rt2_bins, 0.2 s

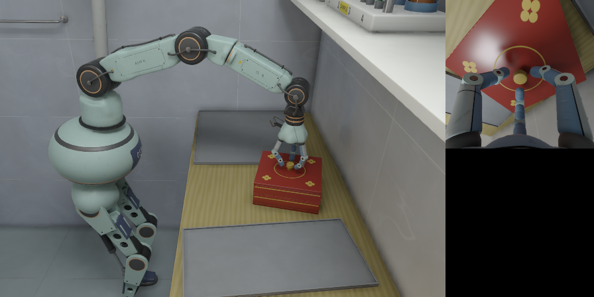R 641 -189 120, 1 0 -100, 99 15 1, 42, tips 0 -28 146, 25 14 146, -25 15 146. Base. Camera 392 -1236 773, 2 87 -50, 100 -1 1

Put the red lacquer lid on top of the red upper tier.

0 123 128 154 128 128 128 181 128 128 128 127 128 129 128 128 128 128 128 128
